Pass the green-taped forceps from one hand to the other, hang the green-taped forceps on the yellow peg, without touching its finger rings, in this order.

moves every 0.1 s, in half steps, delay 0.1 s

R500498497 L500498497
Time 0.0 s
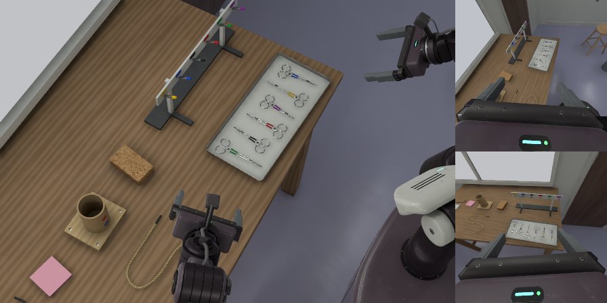C562 R589829487425559528533497594110e686819415 L496824391507563577595520475110e485809270

R500502497 L500502497
R503512497e500512500 L503512497e500514500
R503524497e499528501 L503526497e500528500
R500534497e500534500 L500536497e500536500
R500544497e500536497 L500546497e501540499
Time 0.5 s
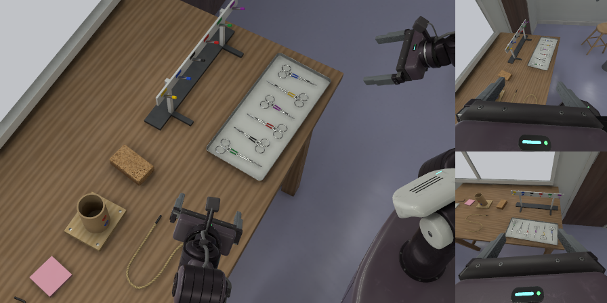C562 R589833487424559528533497594110e686822415 L496828391507564577595519475110e485812270

R501540499e501534499 L500540497e501536499
R501536499e501536501 L500536497e500536500
R501538496e500542503 L501538496e499542501
R501540496e500544503 L503542497e499546501
R500544497e499544501 L501544499e500546500
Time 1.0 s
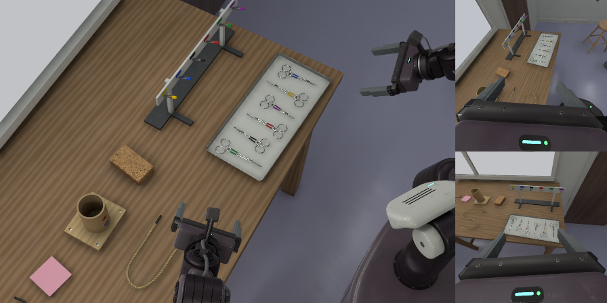C562 R589845487425559528533497594110e686832414 L496840391507563577595520475110e486823270

R501536499e500538503 L500536497e499538501
R501536499e500538503 L500536497e500538500
R501538496e500540503 L501538496e500542500
R500542497e499544501 L503544497e500544500
R501538499e499540501 L501540499e499540501
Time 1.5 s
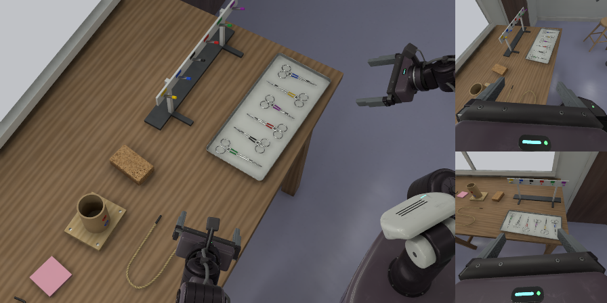C562 R589857487425559528533497594110e686844414 L496852391507563577595520475110e486834270

R501534499e501534501 L501534499e499536501
R501536499e500538503 L500536497e499540501
R501532496e499540504 L500534497e499540501
R500522497e499536507 L500524497e497534506
R500510497e499520507
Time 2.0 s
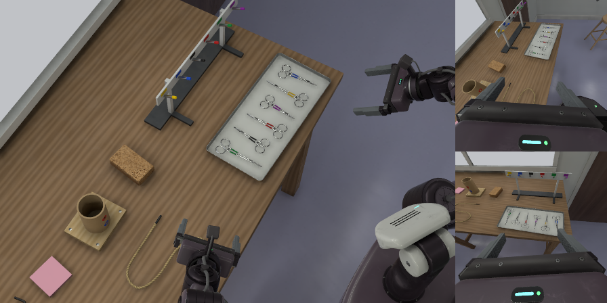C562 R589867487425559528533497594110e686855414 L496862391507564577595519475110e486845270

hold
L503500497
L503502497
hold
L501500499500500500486
L506506511501496499500
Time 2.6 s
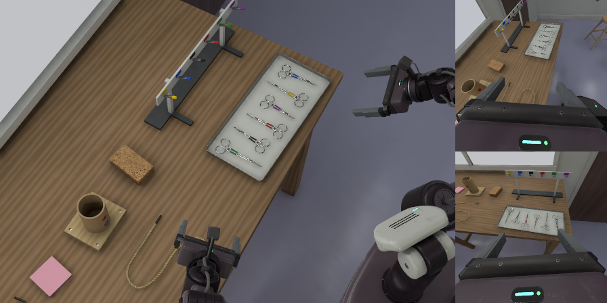C562 R589868487425559528533497594110e686858415 L496863391507564577595519475110e485848270

L510516529501490499471
L518528548500482497500
L522534563500476494472
L527540573501474493500
L528544577503472494485
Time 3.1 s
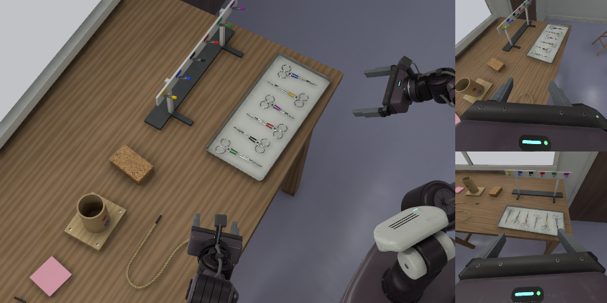C562 R589868487425559528533497594110e686858415 L499868402499563577598517487067e481851282

L528546580501470496500
L528546580500470494485
L530546579503470494500
L528548577503470494485
L527552576501470493500
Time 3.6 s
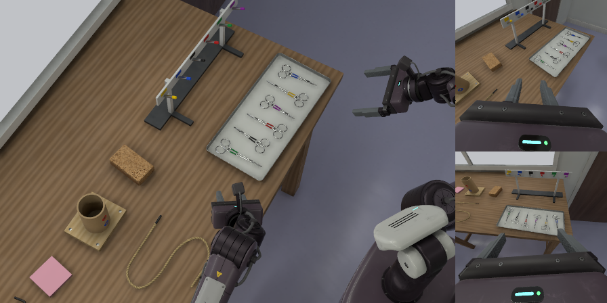C562 R589868487425559528533497594110e686858415 L507881425482563575598511514038e480856312

L527554576500470494500
L528556574501472496500
L528558572503474494500
L525558569503474494500
L524558565501474496500
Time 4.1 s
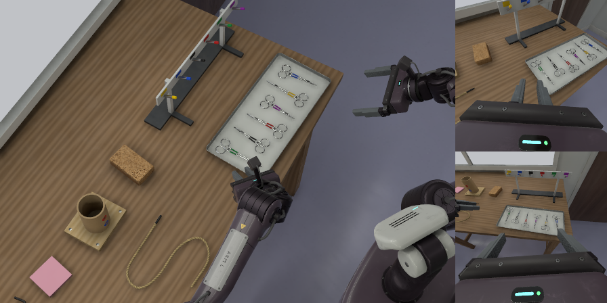C562 R589868487425559528533497594110e686858415 L515897446466564569591505540023e490861339

L522554560501476496500
L519546552501480496500
L515536539501484496500
L510526529503488497500
L506516517501492499500
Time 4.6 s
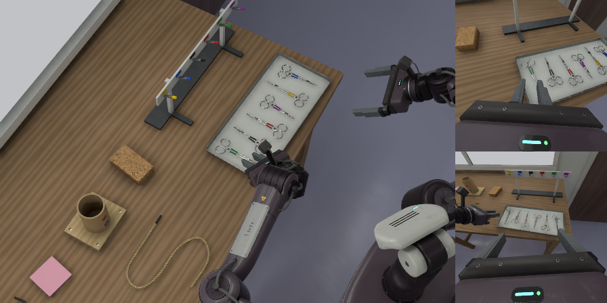C562 R589868487425559528533497594110e686858415 L521911463455566561581501558023e505865356

hold
hold
hold
hold
hold
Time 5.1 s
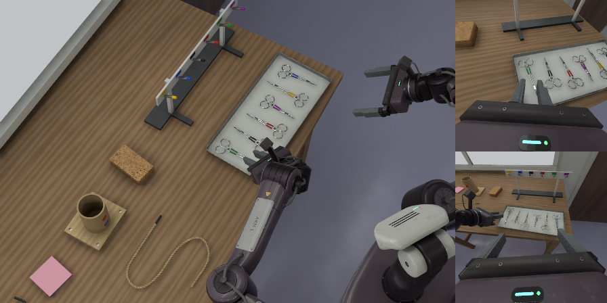C562 R589868487425559528533497594110e686858415 L521913465454566560579500561023e508865358

hold
L501498496
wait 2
L500516508499498499500
L499532518497494497500
L500538520497492497500
L503536517497494497500
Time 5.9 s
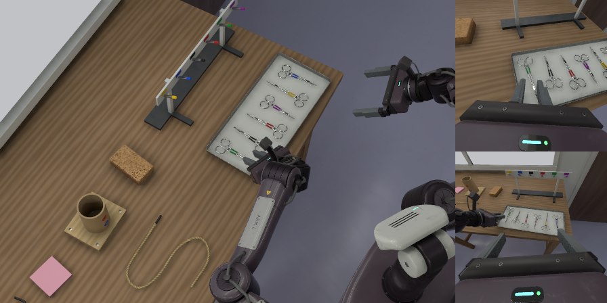C562 R589868487425559528533497594110e686858415 L521917467453567558578500563023e510866360

L502530510
L500526503
L500520497
L501512496
hold
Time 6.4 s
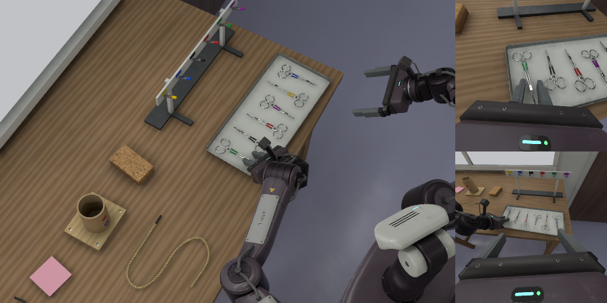C562 R589868487425559528533497594110e686858415 L521925470452568555576500565023e515867363

L500504497
hold
L500504497499500499476
hold
hold
L499504496500500500500
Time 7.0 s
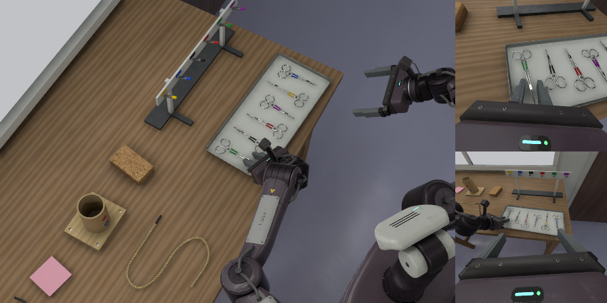C562 R589868487425559528533497594110e686858415 L521926470452568556576500565023e515867363

hold
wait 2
L500504497
hold
hold
R491500497496496501488 L500488497
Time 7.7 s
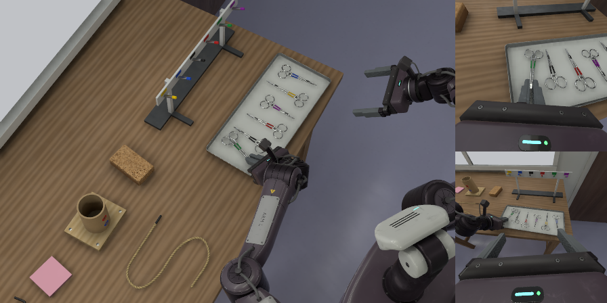C562 R589868487425559528533497594110e686858415 L521926470452568556576500565004e515867362

R480500498492492506475 L500470497
R470498496486490509500 L499446499
R465498496483488509463 L499434496501502499500
R459498497482486510500 L497432497508508491500
R455498495479484513475 L493438496515516487500
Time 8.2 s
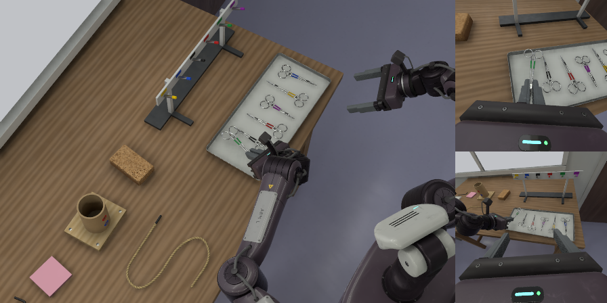C562 R583868487420557516525508596086e684856422 L521916470453568556576499564004e513865362

R453498494479484513500 L491450495519520483500
R455498495479484513487 L493458496521522481500
R456498497478484512500 L493464496519524480500
R460498498480484512500 L494466494519522483500
R474498498487490507500e485486524 L496478496513514490500
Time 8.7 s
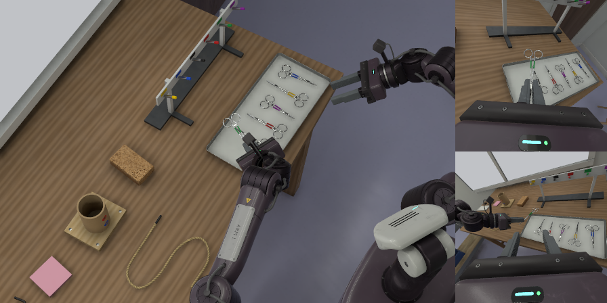C562 R570868486413548492508530595048e679853434 L519903469476563574585477547004e498862350

Re500472506 L500492497
Re508462497
Re508458494
Re506458494
Re504460496
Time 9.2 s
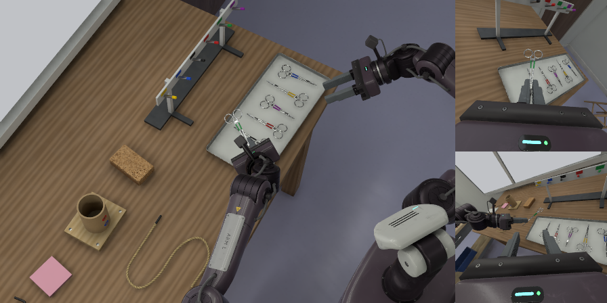C562 R567868487412545486503536593048e679846436 L519900469484560578586470541004e494862345

Re504458496 L500498497
Re501458496
Re497460497
Re497458497
Re494458497 L500498497
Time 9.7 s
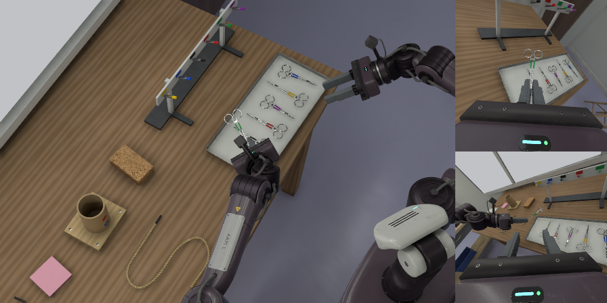C562 R567868487412545486503536593048e679834434 L519900469484560578586470541004e494862345

Re493458499
Re489456500
Re489458500
Re487462502
Re484460502
